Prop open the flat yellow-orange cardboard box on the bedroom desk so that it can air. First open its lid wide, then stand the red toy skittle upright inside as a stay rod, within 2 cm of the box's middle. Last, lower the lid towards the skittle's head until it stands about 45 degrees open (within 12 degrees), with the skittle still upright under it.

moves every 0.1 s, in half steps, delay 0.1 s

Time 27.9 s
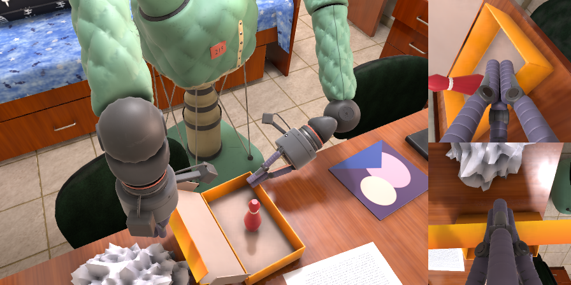C549 R469634318497600499416498555002e448539397 L513656360419542459480546587002e550582457

R508520508
R516496512
R530470517
R544454524
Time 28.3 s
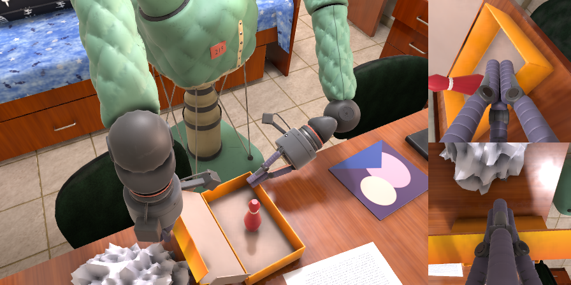C549 R471636319497600498416498555002e449539398 L513656360419542459480546587002e550582457

R557446529
R566448536
R572454538
R575462541
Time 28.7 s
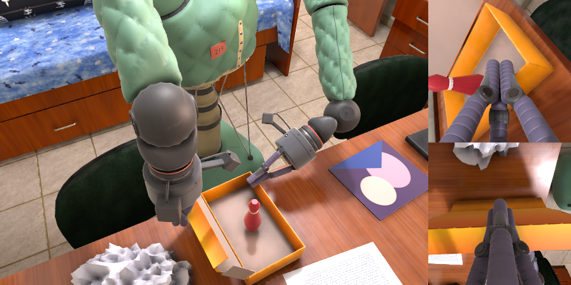C549 R480628324497600498416498555002e452533401 L513656360419542459480546587002e550582457

R580472541
R582484542
R582496542
R582504542
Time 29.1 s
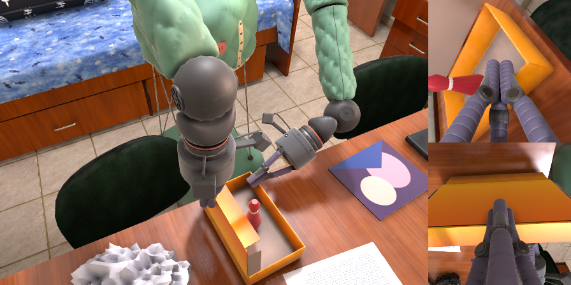C549 R491625330497600498416498555002e456530403 L513657360419542459480546587002e550582457

R580514541
R577522540
R567528538
R555528530
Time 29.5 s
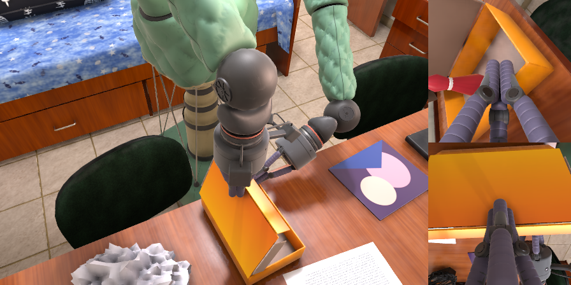C549 R505629337497600498416498555002e464530404 L513657360419542459480546587002e550582457

R540522521
R526514515
R515506509
R507498506 L498500505
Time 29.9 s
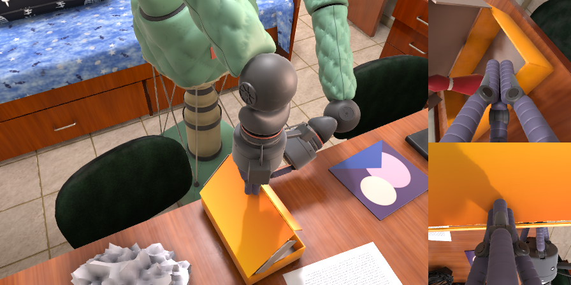C549 R510632339497600499416498555002e467531404 L513657360419542459480546587002e550582457

R502484504 L501488506
R502468504 L506472508
R502442504 L525458517
R502426505 L544450524
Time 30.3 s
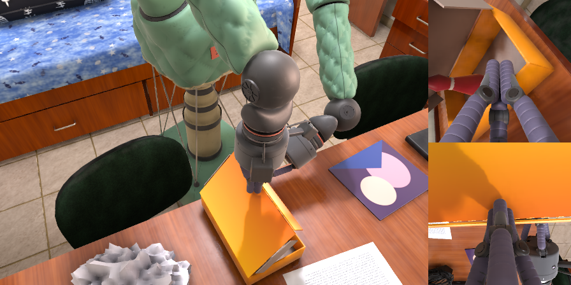C549 R511629339497600498416498555002e467529405 L514654361419542459480545587002e551578457

R501428506 L552458529
R502442505 L547468527
R502464504 L530480519
hold
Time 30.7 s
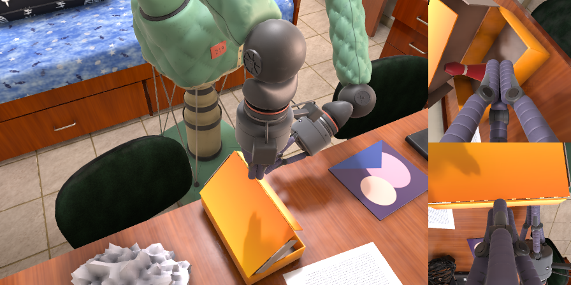C549 R511619340497600498416498555002e466525408 L522649365419542459480545587002e556572460

hold
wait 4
R500498504
hold
hold
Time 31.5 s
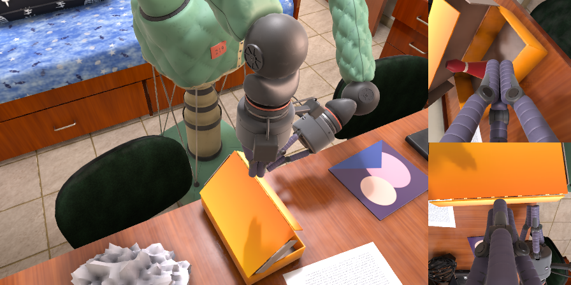C549 R511619340497600499416498555002e466525408 L522648365419542460480545587002e557572460

R502496504
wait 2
R500494504500500500540 L500496504500500500540
R499488507500500500540 L504490509500500500540
R497476512500500500540 L510484517500500500540
R494454520500500500540 L521470532500500500540
